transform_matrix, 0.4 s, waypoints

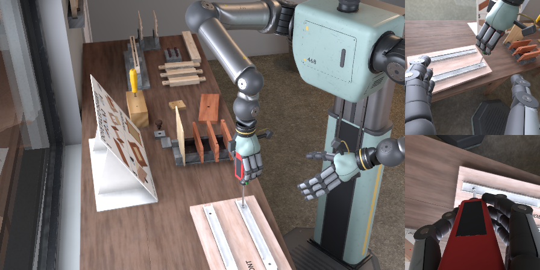R 468 -21 165, 1 0 -100, 18 98 0, 36, tips 0 -24 144, 23 24 147, 0 29 146, -23 28 147. L 418 187 250, 46 -75 -47, -81 -57 12, 126, tips 0 76 145, 23 -74 147, 0 -74 147, -23 -74 147. Base. Camera 1460 939 1204, -55 -63 -55, -75 66 -2
right matrix: -0.984 0.178 0.007 0.468 0.178 0.984 -0.005 -0.021 -0.008 -0.004 -1.000 0.165; gripper: 0.036; thumb: 0.000 -0.024 0.144; index: 0.023 0.024 0.147; middle: 0.000 0.029 0.146; ring: -0.023 0.028 0.147
left matrix: 0.357 -0.815 0.457 0.418 -0.334 -0.568 -0.752 0.187 0.872 0.116 -0.475 0.250; gripper: 0.126; thumb: 0.000 0.076 0.145; index: 0.023 -0.074 0.147; middle: 0.000 -0.074 0.147; ring: -0.023 -0.074 0.147
base: 0.000 0.000 0.000

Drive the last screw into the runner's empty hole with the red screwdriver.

right matrix: -0.984 0.179 -0.005 0.467 0.179 0.984 -0.011 -0.023 0.003 -0.012 -1.000 0.165; gripper: 0.021; thumb: 0.000 0.006 0.130; index: 0.023 0.004 0.140; middle: 0.000 0.019 0.143; ring: -0.023 0.009 0.141
left matrix: 0.357 -0.815 0.457 0.419 -0.334 -0.568 -0.752 0.186 0.872 0.116 -0.476 0.250
